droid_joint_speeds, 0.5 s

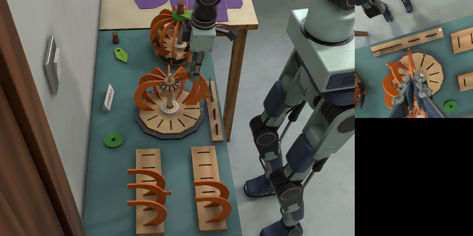R joints -21 22 -21 130 17 25 -6, 411 8 970, 8 -1 -100, 14 99 0, 3. Torso joints 441. Base. Camera 641 892 1848, -13 -63 -76, -98 19 1

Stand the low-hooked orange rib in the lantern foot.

[0.05, 0.05, 0.04, 0.01, 0.04, -0.06, -0.05, 1.00, 0.000, 0.000, 0.000, 0.000]
